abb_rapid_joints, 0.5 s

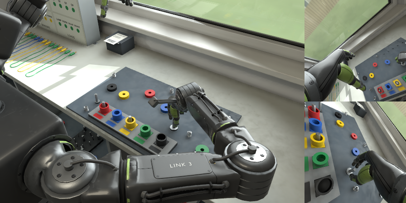R joints 88 50 -98 106 77 -46 15, 500 -136 55, -1 0 -100, 70 71 -1, 26, tips 15 26 124, 23 67 125, 6 68 125, -10 40 66, -21 39 60. L joints 111 20 -56 84 70 -115 55, 490 84 425, 0 0 -100, -100 0 0, 96, tips 15 12 123, 21 -106 124, 4 -106 125, -13 -107 122, -28 -104 102. Torso joints 400. Base. Camera -62 -485 709, 59 48 -65, 61 -79 -2
T_ROB_R: MoveAbsJ [88.1,49.8,-97.9,105.7,77.2,-45.7,15.4], vmax, fine, tool0;
T_ROB_R: g_MoveTo 26.4;
T_ROB_R: Set_thumb [15.1,25.9,124.1];
T_ROB_R: Set_index [23.4,67.2,125.4];
T_ROB_R: Set_middle [6.1,67.5,125.3];
T_ROB_R: Set_ring [-9.7,40.0,65.7];
T_ROB_R: Set_little [-21.4,39.0,59.7];
T_ROB_L: MoveAbsJ [110.5,19.5,-55.9,84.3,69.8,-115.5,55.4], vmax, fine, tool0;
T_ROB_L: g_MoveTo 96.0;
T_ROB_L: Set_thumb [15.0,12.0,123.1];
T_ROB_L: Set_index [21.1,-105.6,124.2];
T_ROB_L: Set_middle [4.0,-106.2,125.3];
T_ROB_L: Set_ring [-12.6,-106.9,121.5];
T_ROB_L: Set_little [-28.1,-104.4,102.2];
Set_torso [400.4];
Set_base [0.0,0.0,0.0];

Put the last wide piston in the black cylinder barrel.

T_ROB_R: MoveAbsJ [87.9,49.7,-98.0,105.6,77.1,-45.5,15.5], vmax, fine, tool0;
T_ROB_R: g_MoveTo 17.2;
T_ROB_R: Set_thumb [15.1,29.9,124.1];
T_ROB_R: Set_index [23.4,62.2,125.4];
T_ROB_R: Set_middle [6.1,62.5,125.3];
T_ROB_R: Set_ring [-9.7,40.0,65.9];
T_ROB_R: Set_little [-21.3,39.0,59.8];
Set_base [0.1,-0.1,0.0];
